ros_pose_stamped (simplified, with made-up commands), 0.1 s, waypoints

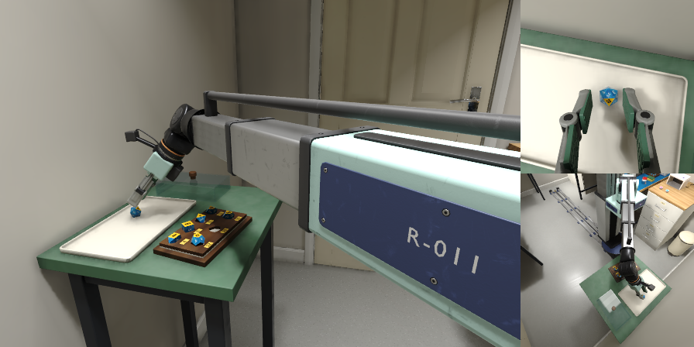R 753 -503 59, 62 16 -77, 25 -97 0, 36. Base. Camera 274 89 337, 26 -92 -31, -96 -26 -2
pose: {position: {x: 0.7526, y: -0.5033, z: 0.0589}, orientation: {x: -0.933, y: -0.119, z: -0.336, w: 0.045}}
gripper: {position: 0.0362}
base: {forward: 0.0000, left: 0.0000, turn_left: 0.000}

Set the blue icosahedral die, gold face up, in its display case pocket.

pose: {position: {x: 0.7546, y: -0.5038, z: 0.0570}, orientation: {x: -0.933, y: -0.119, z: -0.337, w: 0.044}}
base: {forward: -0.0011, left: 0.0000, turn_left: 0.000}
